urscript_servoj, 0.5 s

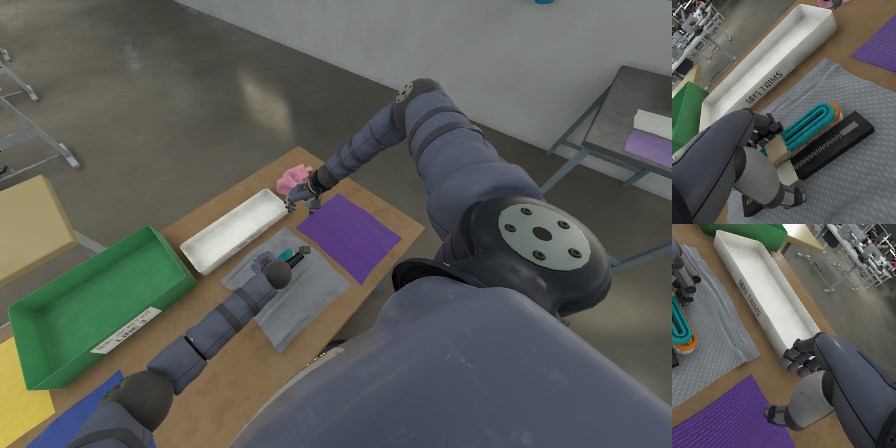R joints 87 41 -142 78 23 5 74, 574 -269 87, 2 2 -100, 78 63 3, 52, tips 15 14 124, 21 80 125, 4 81 126, -12 81 122, -27 83 109. L joints 39 3 -87 76 1 -74 89, 467 -77 22, 1 0 -100, -100 -5 -1, 68, tips 15 -5 125, 21 -88 125, 3 -88 125, -12 -88 121, -27 -89 109. Torso joints 851. Base. Head -40 56. Camera 105 -46 750, 43 -36 -83, -64 -77 0
servoj([1.5230, 0.7222, -2.4739, 1.3656, 0.3999, 0.0795, 1.2891]) # right
rq_move(118) # right
set_thumb([0.015, 0.014, 0.124]) # right
set_index([0.021, 0.080, 0.125]) # right
set_middle([0.004, 0.081, 0.126]) # right
set_ring([-0.012, 0.081, 0.122]) # right
set_little([-0.027, 0.083, 0.109]) # right
servoj([0.6738, 0.0542, -1.5172, 1.3192, 0.0164, -1.2945, 1.5535]) # left
rq_move(74) # left
set_thumb([0.015, -0.005, 0.125]) # left
set_index([0.021, -0.088, 0.125]) # left
set_middle([0.003, -0.088, 0.125]) # left
set_ring([-0.012, -0.088, 0.121]) # left
set_little([-0.027, -0.089, 0.109]) # left
set_torso([0.851])
set_base([0.000, 0.000, 0.0000])
set_head([-0.6950, 0.9761])

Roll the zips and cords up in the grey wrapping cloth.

servoj([1.5213, 0.6625, -2.4923, 1.3286, 0.3881, 0.1326, 1.2842]) # right
rq_move(117) # right
set_thumb([0.015, 0.013, 0.125]) # right
set_middle([0.004, 0.081, 0.125]) # right
set_ring([-0.012, 0.082, 0.122]) # right
set_little([-0.027, 0.084, 0.109]) # right
servoj([0.7520, 0.1542, -1.4929, 1.5180, 0.1075, -1.3501, 1.4487]) # left
rq_move(80) # left
set_thumb([0.015, -0.006, 0.125]) # left
set_index([0.021, -0.086, 0.125]) # left
set_middle([0.004, -0.087, 0.125]) # left
set_ring([-0.012, -0.087, 0.121]) # left
set_little([-0.028, -0.089, 0.109]) # left
set_base([0.000, 0.000, 0.0001])
